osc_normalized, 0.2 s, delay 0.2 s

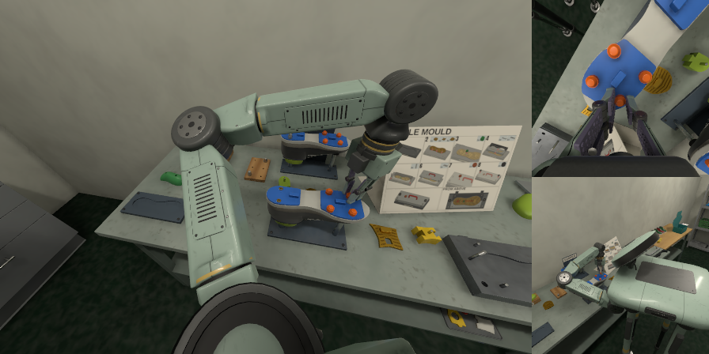R 485 -301 991, 0 0 -100, 97 25 0, 17. Base. Head -12 45. Camera 236 -17 1350, 69 -15 -71, -21 -98 0

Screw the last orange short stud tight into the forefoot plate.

[-0.005, 0.001, -0.001, 0.000, 0.001, 0.314, 0.55, 0.000, 0.000, 0.000, 0.000, 0.000]
